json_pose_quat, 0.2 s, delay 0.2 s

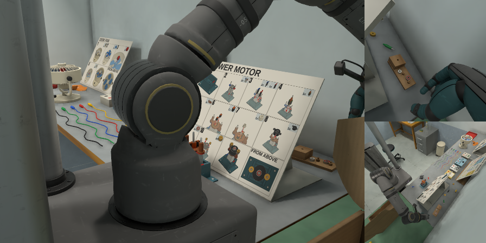R 580 -6 153, -20 14 -97, 88 47 -12, 11, tips 12 23 104, 13 56 105, 5 37 63. Base. Camera -182 -400 411, 56 77 -30, 81 -58 -1
{"arm": {"position": [0.580, -0.006, 0.153], "rotation": [0.123, -0.515, -0.848, -0.006], "gripper": 0.011, "thumb": [0.012, 0.023, 0.104], "index": [0.013, 0.056, 0.105], "middle": [0.005, 0.037, 0.063]}, "base": [0.000, 0.000, 0.000]}

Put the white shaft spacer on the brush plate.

{"arm": {"position": [0.631, 0.042, 0.092], "rotation": [0.213, -0.483, -0.840, -0.127], "index": [0.013, 0.057, 0.105]}}
